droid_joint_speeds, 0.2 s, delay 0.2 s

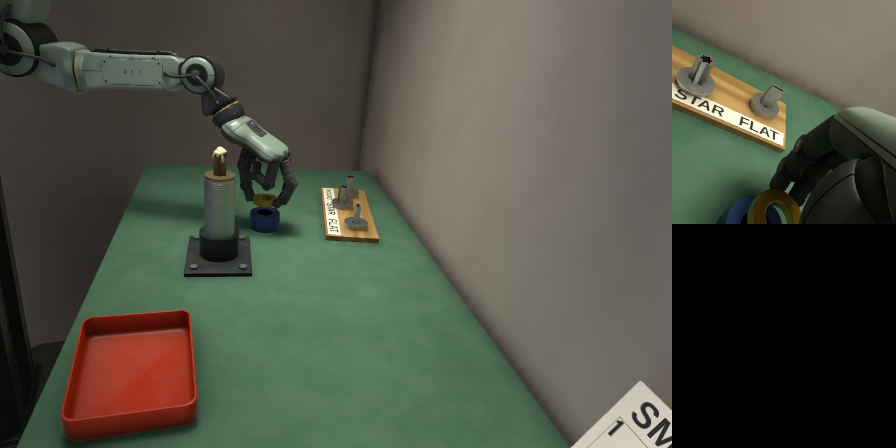R joints 24 -13 107 -9 -56 14, 458 -176 853, 2 -2 -100, 81 -58 3, 43, tips 19 24 149, 31 87 150, 8 86 150, -13 52 68. Torso joints 783. Camera 208 -1134 1245, 36 84 -41, 93 -35 10

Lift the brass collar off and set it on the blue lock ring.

[0.00, 0.01, -0.10, -0.01, 0.08, 0.02, 0.61, 0.000, -0.025, 0.000, 0.001, 0.015, 0.000, 0.000, 0.010, 0.000, 0.000, 0.000, 0.000, 0.000]
